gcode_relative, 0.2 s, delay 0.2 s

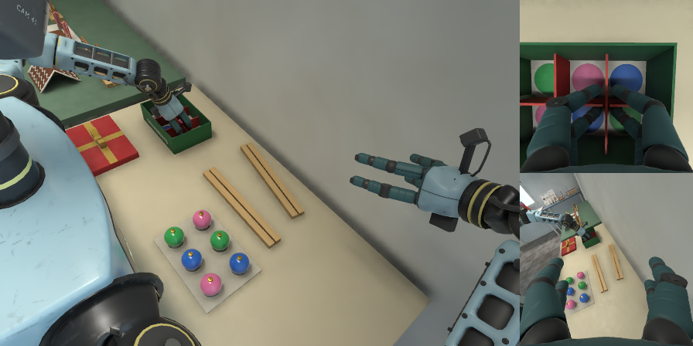R 520 -197 355, 14 88 -46, 91 -29 -30, 112, tips 19 -66 131, 19 66 131, -19 66 131, -19 -66 131. L 458 427 37, 34 2 -94, 0 -100 -2, 14, tips 19 15 131, 19 -15 131, -19 -15 131, -19 15 131. Base. Camera 103 -323 743, 46 48 -75, 77 -63 7

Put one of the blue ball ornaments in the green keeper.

T2 G91 G1 X8.8 Y-11.0 Z29.8 A0.0 B0.0 C-0.7 S55.0
T2 M100 (thumb) 0.0 8.1 -0.8
T2 M100 (index) 0.0 -8.7 -0.9
T2 M100 (middle) 0.0 -8.8 0.0
T2 M100 (ring) 0.0 8.8 0.0
